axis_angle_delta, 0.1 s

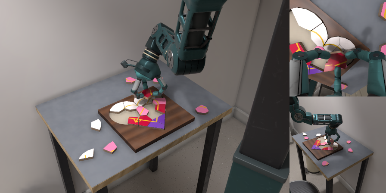R 354 -191 53, 1 -1 -100, -24 -97 1, 43, tips 0 -30 137, 26 15 137, -26 15 136. Base. Camera -137 568 731, 44 -66 -61, -83 -55 0

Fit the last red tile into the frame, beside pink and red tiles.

position: -4.0 3.8 -0.6; rotation: 0.05 0.06 -1.00 10.2; gripper: 2.8; thumb: 0.0 0.3 -0.2; index: -1.0 -0.4 -0.5; middle: 1.0 -0.3 -0.5
base: 0.0 0.0 0.0
